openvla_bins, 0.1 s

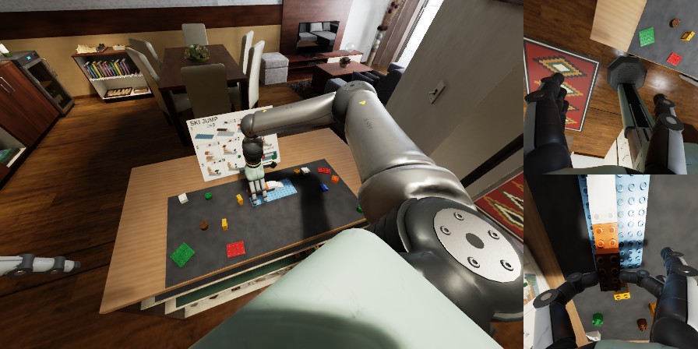R -34 55 782, -1 67 74, 34 70 -63, 26, tips 0 -25 128, 23 78 145, 0 19 129, -23 77 145. L -372 175 248, 0 67 74, 84 -40 36, 126, tips 0 76 145, 23 -74 147, 0 -74 147, -23 -74 147. Base. Head -33 48. Camera 686, 0 -67 -74

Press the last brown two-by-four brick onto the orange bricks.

128 128 128 128 128 128 57 128 128 128 128 128 128 128 129 128 128 128 128 128 128 128 128 128 128 255 128 128 128 128 128 128 128 128 128 128 128 128 128 128 128 128 128
